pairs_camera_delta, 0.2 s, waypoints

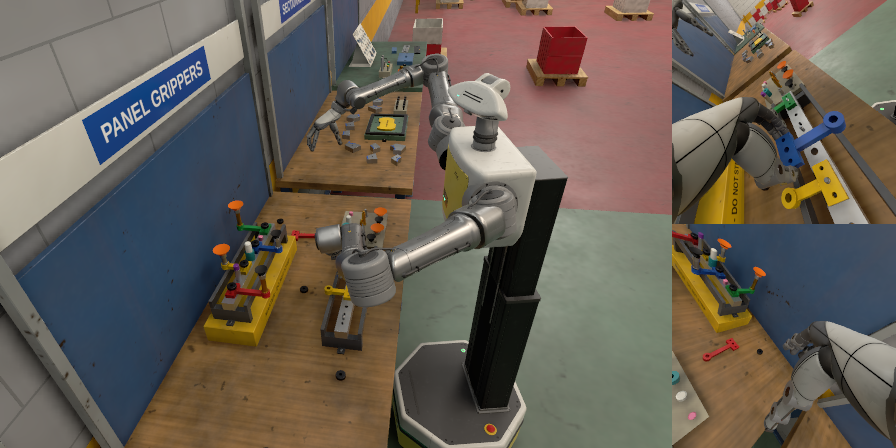R -40 -326 1828, 5 81 58, -97 18 -17, 104, tips 9 -10 133, 25 112 135, 7 113 135, -11 113 131. L 22 148 1477, 5 82 58, -15 58 -80, 50, tips 13 -18 134, 26 -84 135, 7 -85 135, -12 -47 60. Base. Camera 1134, -5 -81 -58

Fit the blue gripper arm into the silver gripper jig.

R: position x=+0 y=+0 z=+0 thumb thumb_x=+0 thumb_y=+0 thumb_z=+0 index index_x=+0 index_y=+0 index_z=+0 ring ring_x=+0 ring_y=+0 ring_z=+0 | L: position x=+29 y=-19 z=+34 rotation rx=+0.2 ry=+1.7 rz=+1.3 grip=-15 thumb thumb_x=+1 thumb_y=-36 thumb_z=-10 index index_x=-2 index_y=+20 index_z=-4 middle middle_x=-1 middle_y=+19 middle_z=-5 ring ring_x=+0 ring_y=+0 ring_z=+0 | base forward=+0 left=+0 turn_left=+0.0
